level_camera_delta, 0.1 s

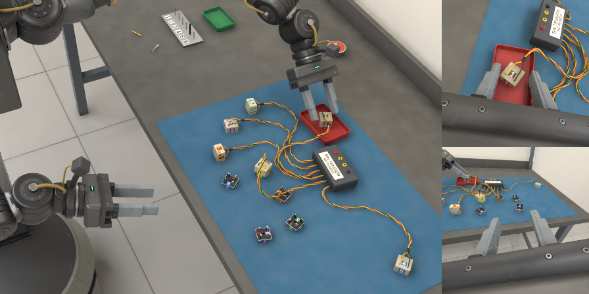R -98 925 687, 96 22 17, 24 -31 -92, 48. L 283 1018 1028, 33 69 -64, -89 -1 -46, 46. Camera 1061, 3 75 67, 100 -4 0

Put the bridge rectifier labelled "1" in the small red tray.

R499499500500500500500 L491464517500500500500
